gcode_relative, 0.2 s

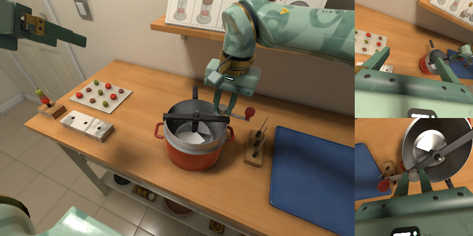R 482 53 1083, -1 0 -100, 3 100 0, 25. L 371 403 1245, 77 -22 -60, -11 -97 21, 110. Base. Camera 133 32 1393, 63 27 -73, 40 -92 0

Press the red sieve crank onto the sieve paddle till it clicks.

T1 G91 G1 X-4.2 Y17.7 Z2.3 A-0.1 B0.1 C8.2 S0.0
